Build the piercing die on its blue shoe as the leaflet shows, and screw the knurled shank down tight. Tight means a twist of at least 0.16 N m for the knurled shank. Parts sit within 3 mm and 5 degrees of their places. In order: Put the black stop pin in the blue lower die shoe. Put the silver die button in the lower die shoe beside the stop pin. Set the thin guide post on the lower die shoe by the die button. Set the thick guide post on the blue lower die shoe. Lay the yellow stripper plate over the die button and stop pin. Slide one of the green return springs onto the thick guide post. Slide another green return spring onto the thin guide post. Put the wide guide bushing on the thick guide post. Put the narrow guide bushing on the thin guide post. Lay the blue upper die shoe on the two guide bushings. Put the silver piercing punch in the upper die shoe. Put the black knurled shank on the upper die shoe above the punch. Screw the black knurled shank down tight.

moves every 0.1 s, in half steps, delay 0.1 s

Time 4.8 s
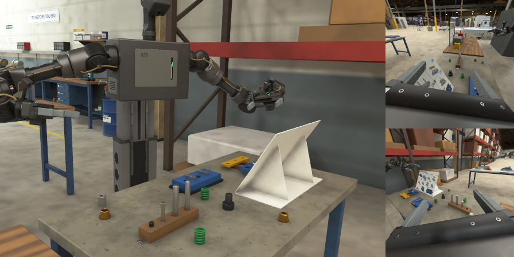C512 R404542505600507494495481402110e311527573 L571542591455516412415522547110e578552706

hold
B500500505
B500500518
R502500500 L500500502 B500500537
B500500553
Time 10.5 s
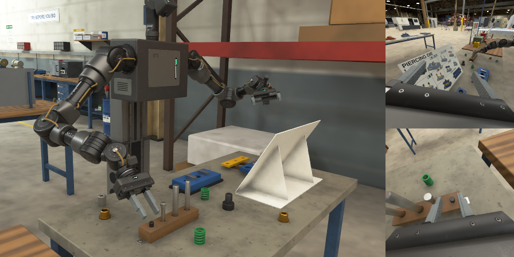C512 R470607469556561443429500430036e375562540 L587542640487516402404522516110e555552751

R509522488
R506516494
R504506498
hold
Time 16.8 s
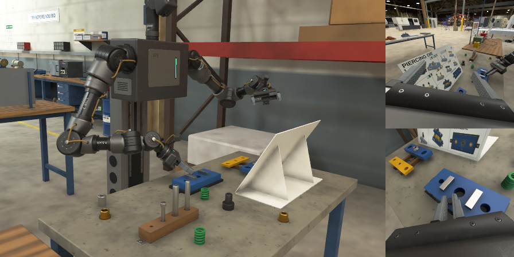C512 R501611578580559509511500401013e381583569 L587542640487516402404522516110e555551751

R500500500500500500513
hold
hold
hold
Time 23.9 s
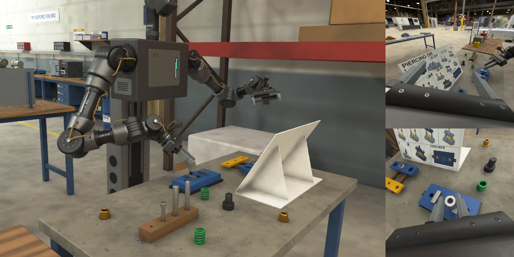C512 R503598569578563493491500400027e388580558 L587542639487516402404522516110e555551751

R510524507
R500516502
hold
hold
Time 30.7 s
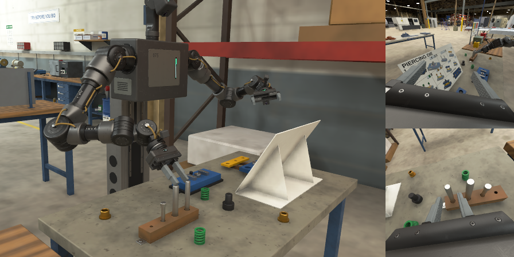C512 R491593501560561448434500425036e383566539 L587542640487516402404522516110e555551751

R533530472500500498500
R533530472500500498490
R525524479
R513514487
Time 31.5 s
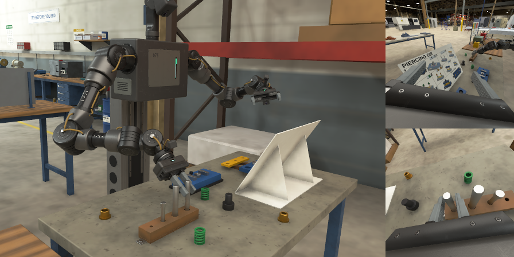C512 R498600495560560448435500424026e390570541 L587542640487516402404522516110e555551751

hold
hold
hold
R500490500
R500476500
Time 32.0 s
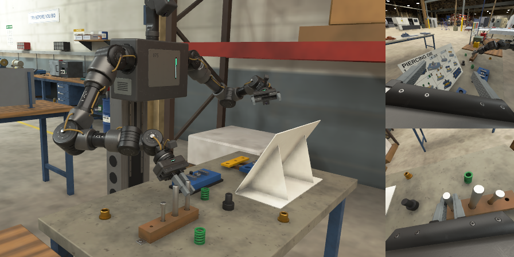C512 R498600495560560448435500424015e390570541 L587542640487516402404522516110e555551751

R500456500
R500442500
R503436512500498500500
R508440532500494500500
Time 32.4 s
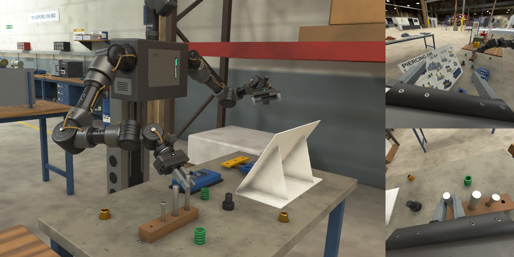C512 R498594495560560448435500424015e390568538 L587542639487516402404522516110e555551751

R515452559500486500500
R523470587500478500500e516504499
R530484611500472500500e516512507
R532496622500466500500
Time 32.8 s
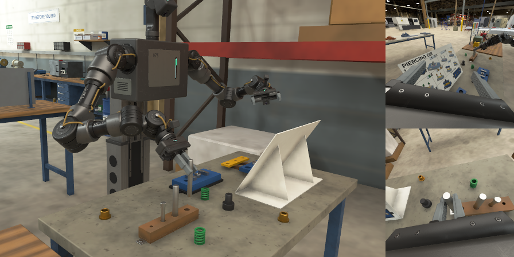C512 R500584504564560452440500420015e393566535 L587542639487516402404522516110e555551751

R532500624500462500500
R530502623500460500500
R530500621502458500500
R528500619500458500500
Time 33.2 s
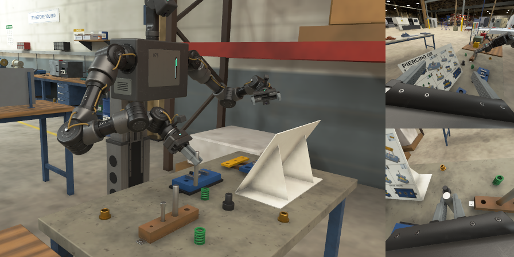C512 R506584524572560466457500410015e396568537 L587542640487516402404522516110e555551751

R528502619500458500500
R528502623500458500500
R528500621502458500500
R528500625502458500500
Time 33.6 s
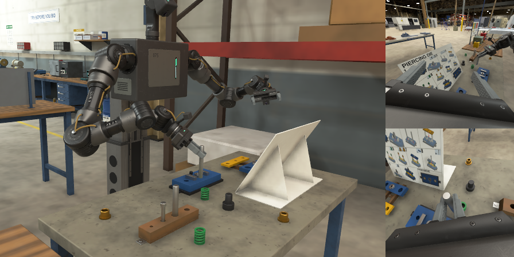C512 R512584549579560488485499401015e401570538 L587542640487516402404522516110e555551751

R528502625500462500500
R529504627500464500500
R524510613500470500500e554532541
R519520593500478500500e535538552
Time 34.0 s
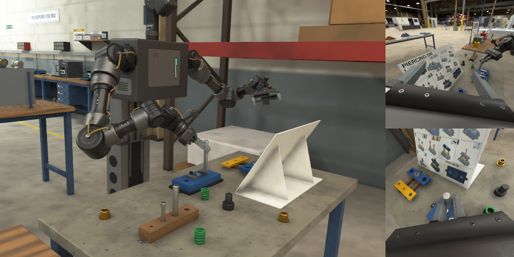C512 R516584569580560506508500400015e412573541 L587542639487516402404522516110e555551751

R513528563502488500500
R506528534502494500500
R501522512
hold
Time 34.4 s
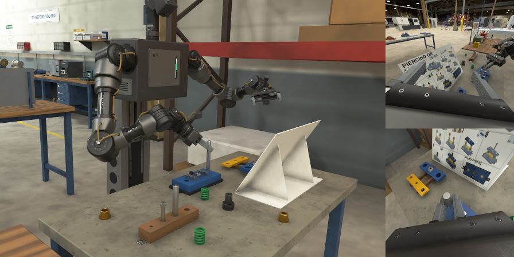C512 R520589586578560517521500402015e416580550 L587542640487516402404522516110e555551751

R500504500
R500500500
hold
hold
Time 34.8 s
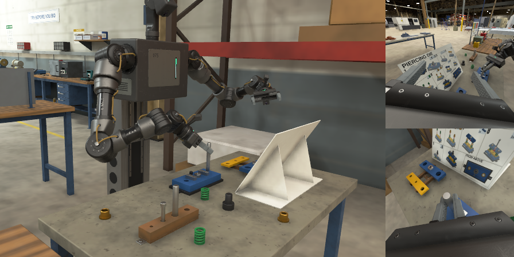C512 R520591586578560517521500402015e414581552 L587542640487516402404522516110e555551751

hold
R498500498
R498504500
R498508500
R498510500
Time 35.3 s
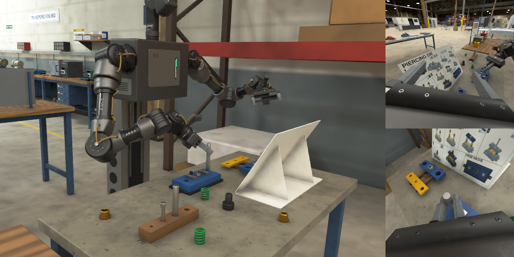C512 R520591586578560517521500402015e414581552 L587542640487516402404522516110e555551751

R498510500
R500510500
R500510500
R500510500498500500500
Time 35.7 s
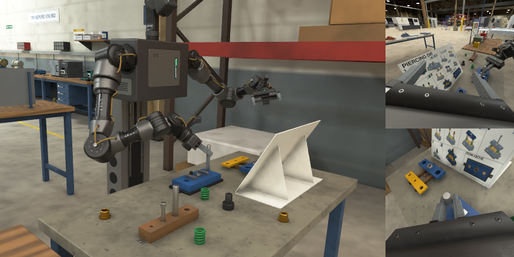C512 R520593586578560517521500402015e412582554 L587542640487516402404522516110e555551751

R498510500
R498512500
R498512498
R498512498
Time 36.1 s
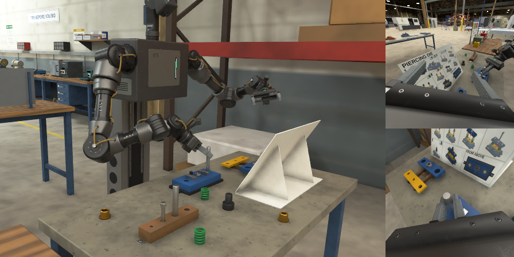C512 R520595586578560517522500402015e410583557 L587542640487516402404522516110e555551751

R498510498
R498512498
R498510498
R498512500
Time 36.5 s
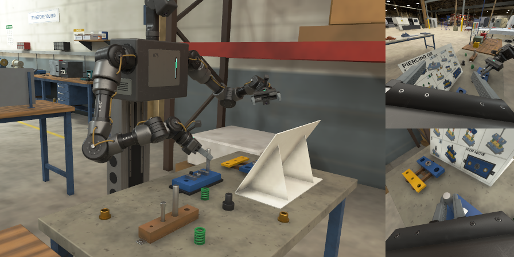C512 R520598586578560517521500402015e409584558 L587542640487516402404522516110e555551751

R498510500
hold
hold
hold
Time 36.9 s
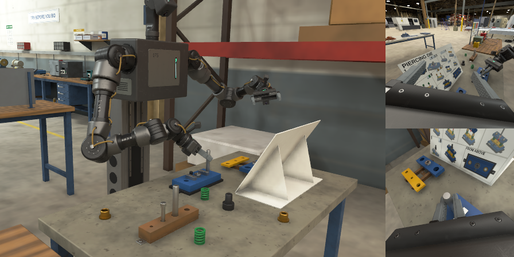C512 R520599586578560517521500402015e408585560 L587542640487516402404522516110e555551751

R500500500500500500500
hold
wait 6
R500500500500500500513
hold
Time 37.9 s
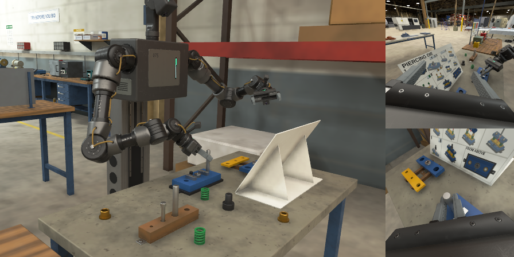C512 R520599586578560517521500402015e408585560 L587542640487516402404522516110e555551751

hold
hold
hold
R490494499
R476486493500500502513
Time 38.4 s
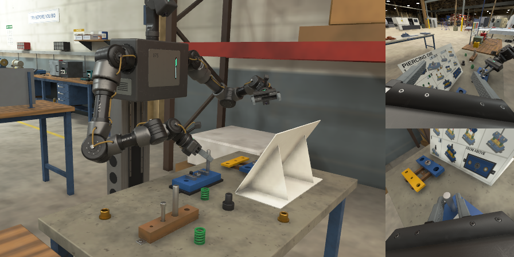C512 R520599586578560517521500402028e408585560 L587542640487516402404522516110e555551751

R455474480500502502500
R440464465500504500500
R435464441500510500500
R438470415500516500500
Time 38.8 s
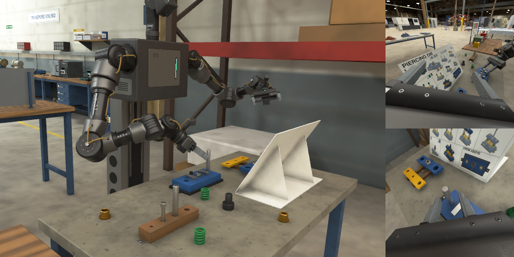C512 R513595583578560516520500402041e403581553 L587542640487516402404522516110e555551751

R444480393500524500500
R450490380500530500500
R456494376500534502500
R458494376500538502500
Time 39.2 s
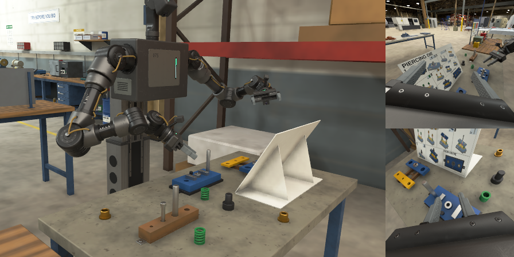C512 R503590567579560507509500400041e389572544 L587542640487516402404522516110e555551751

R457494372500540500500
R455496374500540500500
R455496374498540500500
R455496374498542502500e466478498
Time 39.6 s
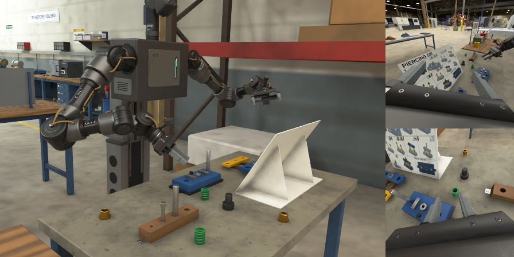C512 R494590541578561486482500402041e378565541 L587542640487516402404522516110e555551751

R455498374500540502500
R456498376500538500500
R457500374500536500500
R462502376500532500500
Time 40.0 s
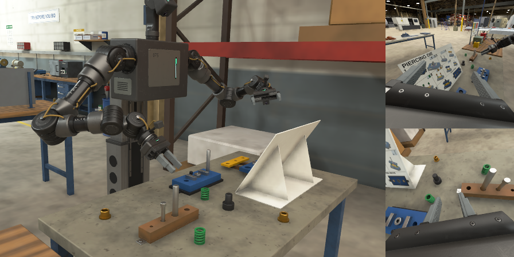C512 R486589520572562469460500408041e372560540 L587542640487516402404522516110e554551751

R476508387500526500500
R491516402498520500500
R504522432
R512520457
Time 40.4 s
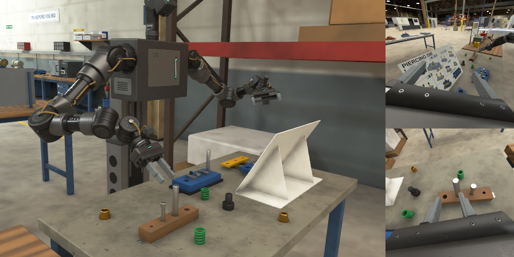C512 R480590496564562455442500418041e371557537 L587542640487516402404522516110e554551751

R511514479500502502500
hold
R502502498
hold
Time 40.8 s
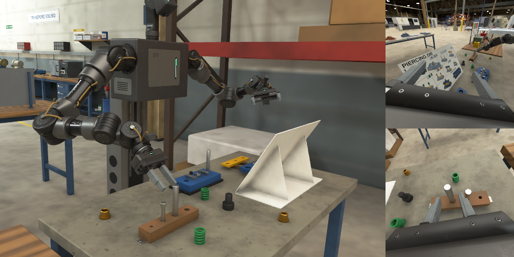C512 R482593490563562453440500420041e375559537 L587542640487516402404522516110e554551751

hold
R502502500
R512510493500500498500
R523522485
R533530476500500498500
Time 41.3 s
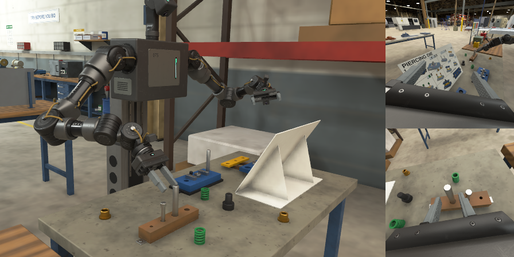C512 R483594489563562453440500420041e376560537 L587542640487516402404522516110e555551751

R535530476500500498488
R525522481
R515514489
hold
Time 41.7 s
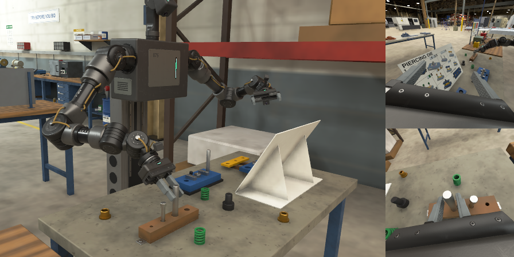C512 R489600485564561453440501420029e382564538 L587542639487516402404522516110e554551751

hold
hold
R500500500500500500479
hold
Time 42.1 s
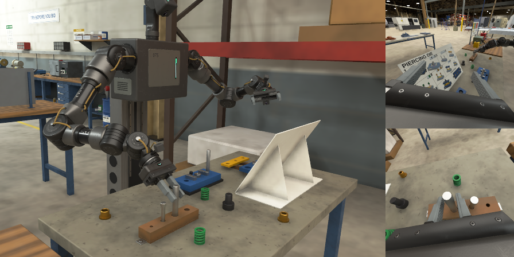C512 R489600485564561453440501420023e383564538 L587542640487516402404522516110e554551751

hold
hold
R498492500e500502500
R498476500e500496494
R500454500
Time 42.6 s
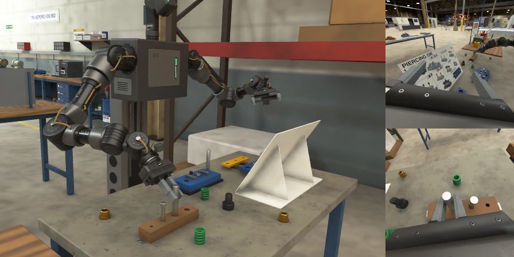C512 R489600485564561453440500420018e383564538 L587542639487516402404522516110e554551751

R500436502
R501432516500496500500
R504438538500492500500
R507454568500484500500
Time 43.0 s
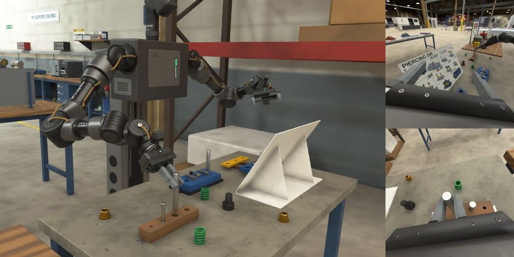C512 R489590485564561453441501420018e383561534 L587542639487516402404522516110e555551751

R513472597500476500500
R514488619500468500500
R517496631500462500500e487508515
R517500631500460500500e491512514
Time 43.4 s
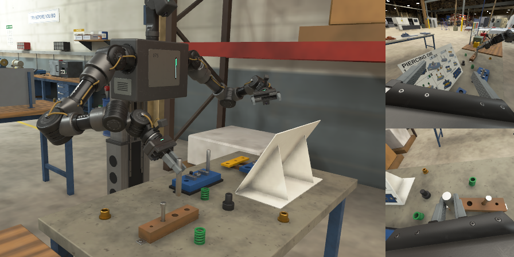C512 R491584501570561462452500412018e380558532 L587542639487516402404522516110e555551751

R517502633500458500500
R515502635500456500500
R513500634500458500500
R513502636500460500500
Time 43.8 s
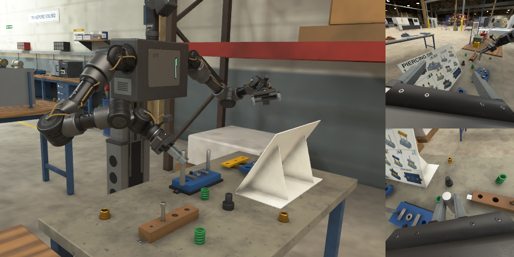C512 R494584529577561484480500402018e380560535 L587542639487516402404522516110e555551751

R513502636500462500500
R512510624500466498500
R511520602502476498500
R508530572502484500500
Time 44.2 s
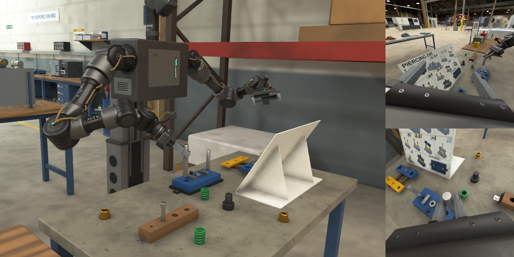C512 R497585553579561502503499400018e383563537 L587542640487516402404522516110e555551751

R504528540
R501524516
hold
R498506500
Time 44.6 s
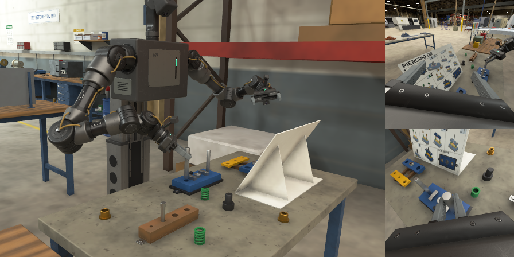C512 R498590560579561506508500400018e384569543 L587542640487516402404522516110e555551751

hold
hold
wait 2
R500502500
R500506500
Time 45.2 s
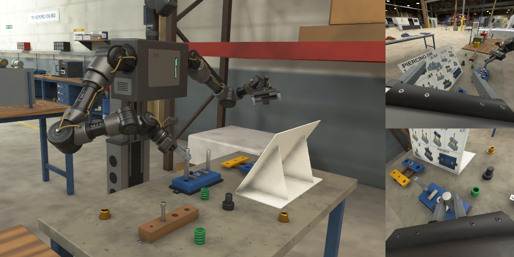C512 R497591560579561506508500400018e384570544 L587542640487516402404522516110e555551751

R500508500
R500508500
R500510500
R500510500
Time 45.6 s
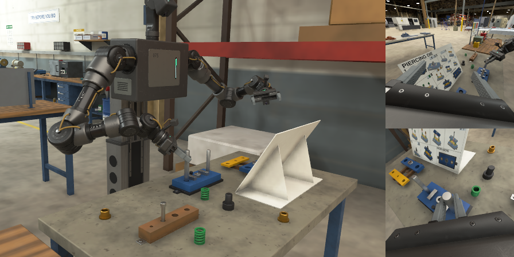C512 R498593560579561506508500400018e383571545 L587542640487516402404522516110e555551751

R498510500
R498510500
R498510500
R500512500
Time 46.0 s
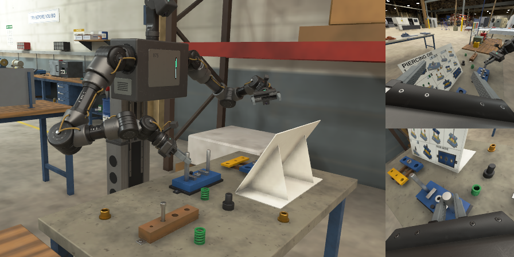C512 R498595560579561506508500400018e382572547 L587542640487516402404522516110e555551751

R500512500
R500510500
R498508500
R498510500
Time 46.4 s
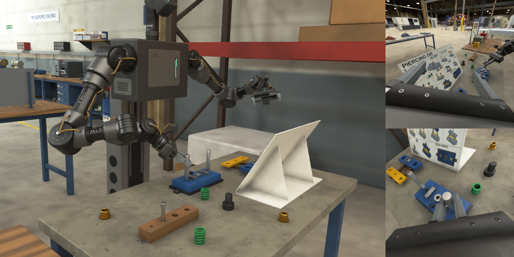C512 R498597560579561506507500400018e382573549 L587542640487516402404522516110e555551751

R498512500
R500512500
hold
hold
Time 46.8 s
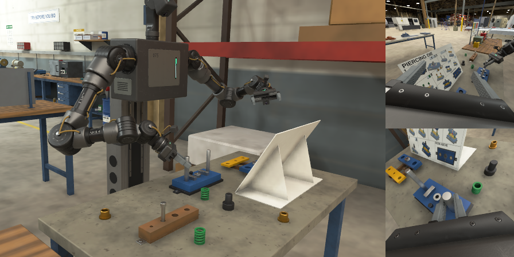C512 R498599560579561506508500400018e381574551 L587542640487516402404522516110e555551751

hold
R500500498500500500500
hold
hold
hold
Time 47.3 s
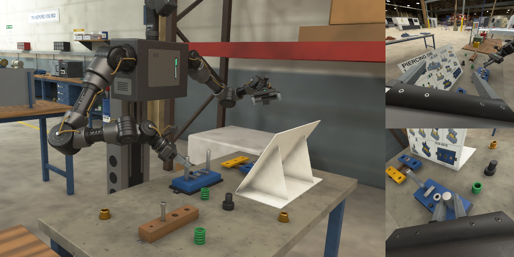C512 R498599560579561506508500400018e381574551 L587542640487516402404522516110e555551751

R500498500
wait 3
R498498500500500500513
R500500500
hold
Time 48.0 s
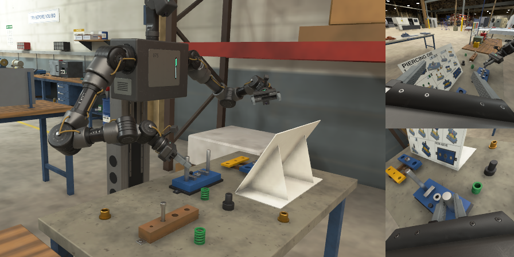C512 R498599560579561506507500400018e381574551 L587542640487516402404522516110e555551751

hold
R498500500 L500500500500500500460
R490496501 L494510498502502498500
R476488499 L486526497506504494500
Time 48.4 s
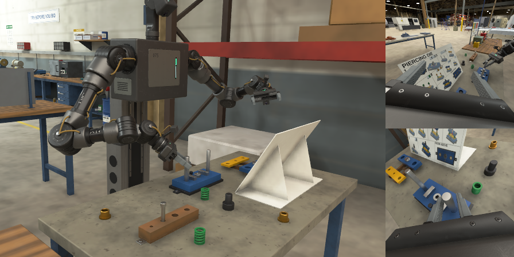C512 R498599560579561506507500400031e381574551 L587542640487516402404522516110e555551751

R458472494498502500500 L474546495513506485500
R445454487498506500500 L464562494519510479500
R452444468500514500500 L458570494525512475500
R477442449500524498500 L460570494529514474500
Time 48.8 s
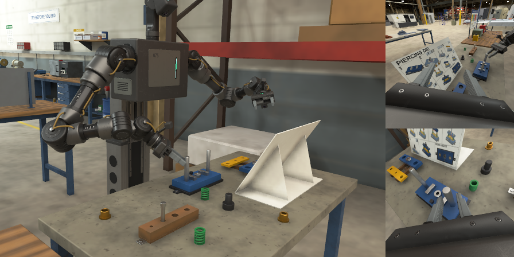C512 R492595559579561505507500400031e375569548 L584548639486522403406527520070e554551751

R503452434500534498500 L464568496533514476500
R518464425500540498500 L468566496533514476500
R524476423500542498500 L470562498535512478500
R524482423500542498500 L470560498537510478500
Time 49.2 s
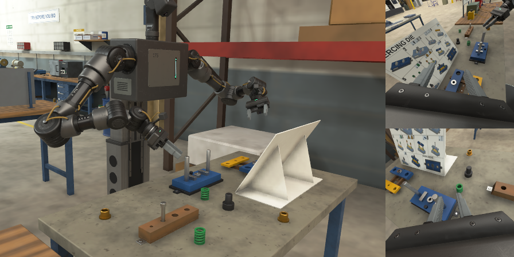C512 R489585550579560492490499401031e374563541 L576560638483542411413536534070e558548750

R520488425500542498500 L472556499537508480500
R518492425498542498500 L472556499537508482500
R520494425498542498500 L474556501539506484500e539484450
R520494423498542498500 L474554501539506486500e543478444
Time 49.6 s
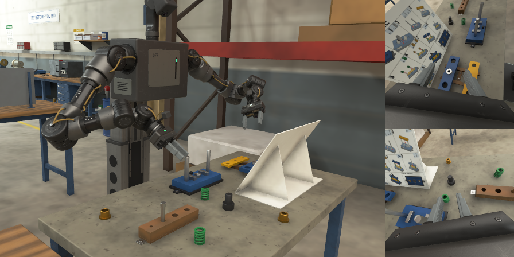C512 R493582533574559468460500408031e382566540 L570573638485566426422538550070e563546744

R522492419498542498500 L476554503541504488500e547474436
R522494415498540498500 L474552503541502488500e544478424
R522492419498534498500 L474552501541502488500e546472416
R516494431500528500500 L474552501542500490500e548460411
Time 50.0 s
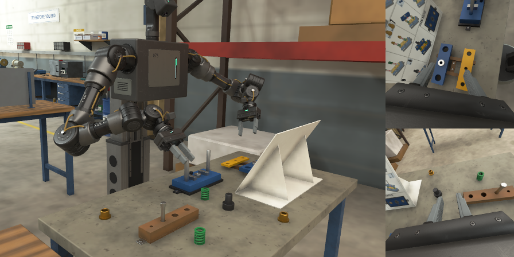C512 R497581518564558449438500422031e391572543 L565584638489583446426530561070e572542733

R510492451498518500500 L474554501542498492500e551442405
L472556503544498492500e549434395
Re498496496 L472560507544496494500e538440386
L470564508544496494500e526454379
